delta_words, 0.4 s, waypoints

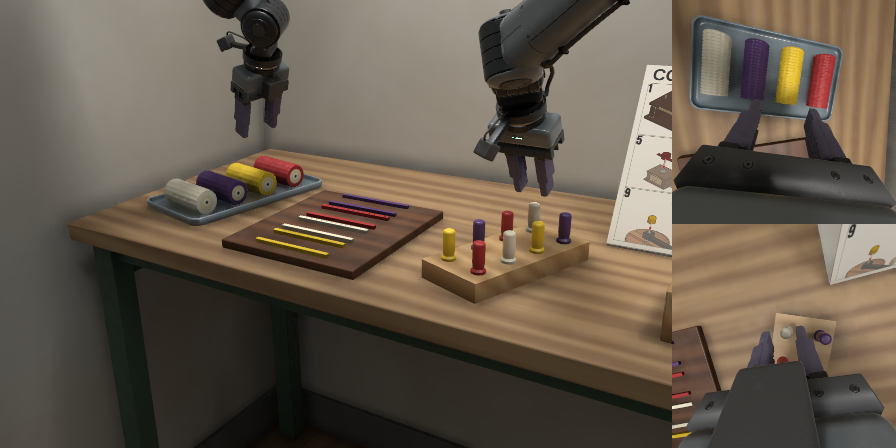R 293 348 1078, 26 90 34, 79 0 -61, 31. L -160 303 1355, -17 92 35, 75 -11 66, 56. Base. Camera 459, -1 35 94, 100 3 0

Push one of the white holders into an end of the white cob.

R right 1 down 7 near 1 ccw 1 L left 123 down 73 near 44 tipnear 3 ccw 3 tipleft 5 B500500500
